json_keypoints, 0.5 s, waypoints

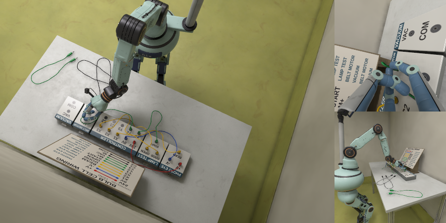R 520 -296 101, 58 -65 -49, -33 36 -87, 14, tips 0 28 99, 6 3 145, -10 3 147. Base. Camera 904 15 1531, -31 8 -95, -9 99 11
{"arm": {"points": [450.9, -217.6, 159.7, 525.9, -302.2, 116.0, 514.7, -289.6, 86.0], "thumb": [0.0, 28.1, 99.3], "index": [6.4, 3.0, 145.3], "middle": [-10.0, 3.0, 147.2]}, "base": [0.0, 0.0, 0.000]}

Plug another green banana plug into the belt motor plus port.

{"arm": {"points": [450.7, -215.5, 149.6, 523.4, -297.6, 99.9, 516.8, -290.2, 82.1], "thumb": [0.0, 28.0, 99.4], "index": [-7.2, 0.2, 137.1], "middle": [1.0, -0.2, 141.9]}, "base": [0.0, -0.3, 0.000]}
